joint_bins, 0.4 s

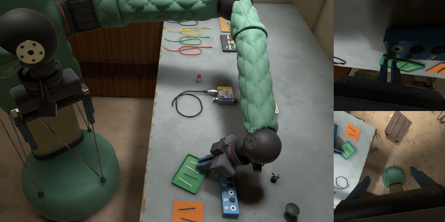R joints 111 34 -86 112 -68 98 -100, 640 -38 282, 0 0 -100, 0 -100 0, 110. L joints 104 47 -118 90 138 -90 64, 743 275 20, -57 -34 -75, 52 -85 0, 10. Torso joints 494. Camera 1074 -87 713, -58 41 -70, 58 81 0

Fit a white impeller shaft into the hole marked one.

128 128 128 128 128 128 128 255 128 128 128 128 128 128 128 8 128
